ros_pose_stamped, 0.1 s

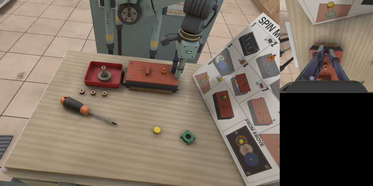R 547 239 79, 0 0 -100, 99 11 0, 14. Base. Camera 1032 135 516, -63 -3 -78, -14 99 7
pose: {position: {x: 0.5466, y: 0.2387, z: 0.0792}, orientation: {x: -0.668, y: -0.744, z: 0.001, w: 0.000}}
gripper: {position: 0.0137}
base: {forward: 0.0000, left: 0.0000, turn_left: 0.000}

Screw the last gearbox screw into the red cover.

pose: {position: {x: 0.5436, y: 0.2377, z: 0.0792}, orientation: {x: -0.449, y: -0.894, z: 0.001, w: 0.000}}
